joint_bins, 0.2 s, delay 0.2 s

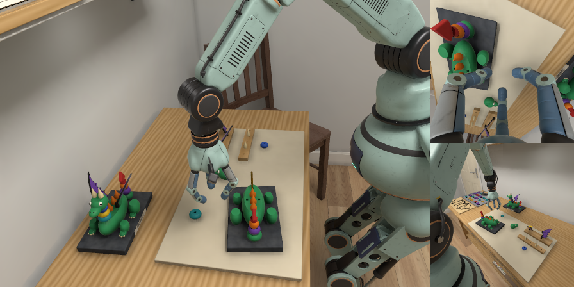R joints -34 38 94 -8 43 50, 429 298 124, -1 -3 -100, 98 -17 0, 41, tips 0 -29 146, 24 14 146, -24 14 146. Torso joints 281. Base. Camera 243 934 684, 22 -81 -54, -98 -20 -8

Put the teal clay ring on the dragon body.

134 142 117 132 124 131 75 128 128 128 128 128 128 128 128 128 128 128 128 128
